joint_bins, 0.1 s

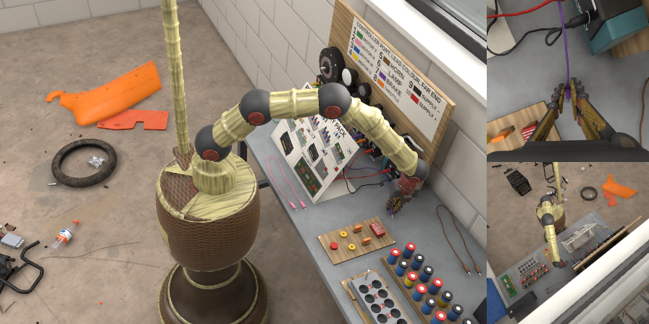R joints 28 40 28 68 18 48 70, 662 -260 30, 7 22 -97, 94 -33 -1, 12. Torso joints 221. Base. Camera -314 -1125 1483, 26 64 -72, 93 -37 1

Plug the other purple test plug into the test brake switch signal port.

128 127 128 128 128 129 128 12 128 128 128 128
